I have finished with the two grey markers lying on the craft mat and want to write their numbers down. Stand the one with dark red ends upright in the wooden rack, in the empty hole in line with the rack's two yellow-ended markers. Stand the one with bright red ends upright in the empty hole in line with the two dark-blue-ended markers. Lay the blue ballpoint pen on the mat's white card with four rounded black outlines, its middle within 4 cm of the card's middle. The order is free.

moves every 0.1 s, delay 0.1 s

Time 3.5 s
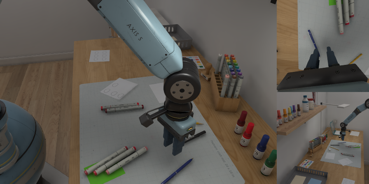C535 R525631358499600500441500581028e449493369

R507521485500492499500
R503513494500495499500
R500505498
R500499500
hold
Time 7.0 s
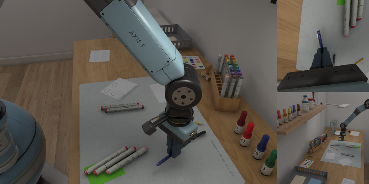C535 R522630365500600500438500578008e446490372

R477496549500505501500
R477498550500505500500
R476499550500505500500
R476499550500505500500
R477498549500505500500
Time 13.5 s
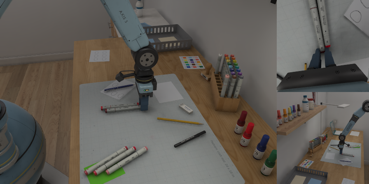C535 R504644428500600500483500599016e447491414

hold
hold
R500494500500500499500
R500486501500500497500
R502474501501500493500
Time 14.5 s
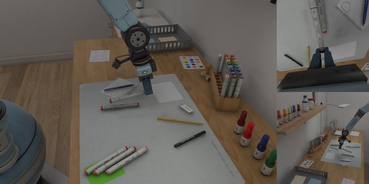C535 R510624430524597502484501599015e432479413

R524481508501502487500
R518487507500502490500
R511492505500501494500
R504496503500500497500
hold
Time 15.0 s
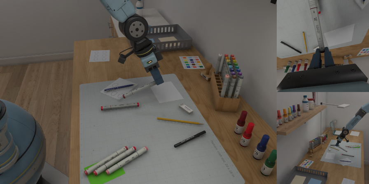C535 R520617433542591502488503599015e426477420

R499499500
hold
hold
R507495504501500497500
R516491507502501492500
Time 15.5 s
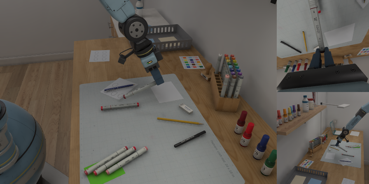C535 R520617433542591503488503599015e426477420

R524487511503501488500
R530484514505500485500
R534482516505499483500
R535481516505499482500
R535480516505500481500
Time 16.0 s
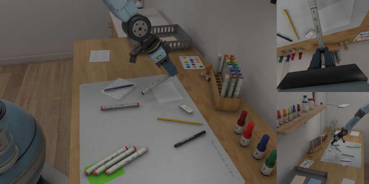C535 R535610440563577509488499599015e427479424

R535480515504500481500
R534479516502501481500
R534479514501503482500
R533480514500504482500
R533481513499505482500
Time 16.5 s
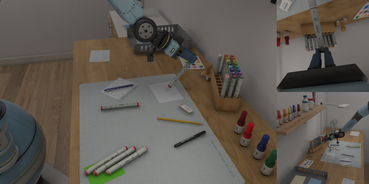C535 R556598448587549509490498600015e430487440

R532481513499506482500
R531481512498507482500
R529481511498509483500
R528482511499509484500
R529487510499509484500
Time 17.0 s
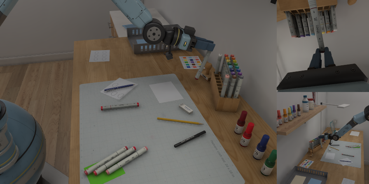C535 R571590454597522497502502600015e432499457

R529493507499508484500
R524502504500506487500
R518508500500504492500
R509506500500502496500
R502502500
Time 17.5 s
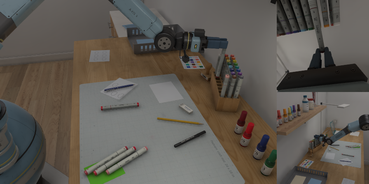C535 R584590456599501486514501599015e438519471

hold
R500499500
hold
hold
hold
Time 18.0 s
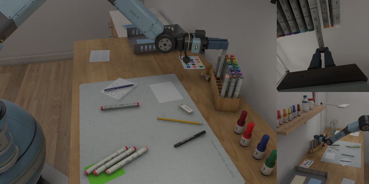C535 R584590456599500486514501599015e439520472

R499501499
R499505499
R500510500
R500516500
R500524500
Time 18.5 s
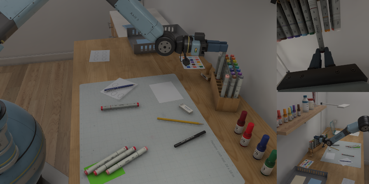C535 R584594456599500486514501599015e441523472

R499529500
R499526501
R499518501
R500508500
R500501500
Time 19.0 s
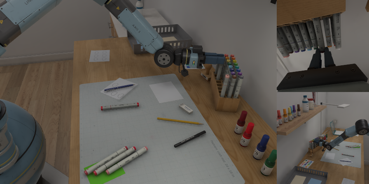C535 R584606456599500486514501599015e444531474

hold
hold
hold
R499498500500500500513
hold
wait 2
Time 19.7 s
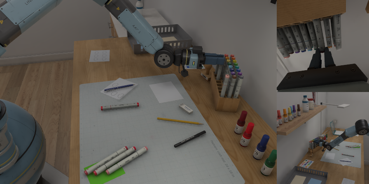C535 R584606456599501486514500599024e444530474

R500499500
hold
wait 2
R490496502
R478495502500500501500
R466497500500499506500e479476503
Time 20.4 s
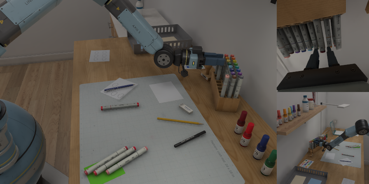C535 R581605456599501486514501599028e442528475

R461503495500499511500e477468497
R461506492500499515500
R466510489499499519500
R468511489499499520500
R468511488499499520500
